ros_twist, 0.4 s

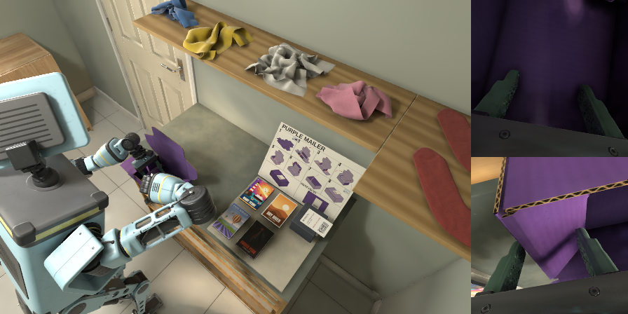R 453 -108 898, 53 0 -85, -1 100 0, 62. L 450 62 858, 0 -57 -82, -100 0 0, 72. Base. Camera 103 -748 2015, 47 40 -79, 65 -76 1

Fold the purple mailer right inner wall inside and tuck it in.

right_twist: {linear: {x: 0.000, y: -0.006, z: -0.037}, angular: {x: -0.01, y: 0.02, z: 0.00}}
right_gripper: {position: 0.030}
left_twist: {linear: {x: 0.000, y: 0.000, z: 0.000}, angular: {x: 0.00, y: 0.00, z: 0.00}}
left_gripper: {position: 0.072}
cmd_vel: {linear: {x: 0.000, y: 0.000}, angular: {z: 0.000}}
